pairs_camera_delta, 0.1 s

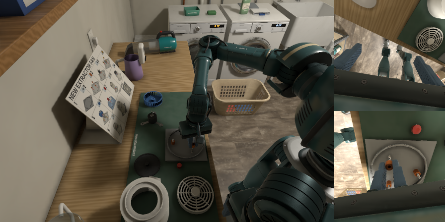R 104 129 775, 2 72 70, -97 18 -17, 15. L 145 255 376, 1 71 70, -25 -67 69, 110. Base. Camera 709, -2 -71 -70

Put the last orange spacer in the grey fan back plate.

R: position x=+0 y=+1 z=+1 grip=-6 | base forward=+0 left=+0 turn_left=+0.0
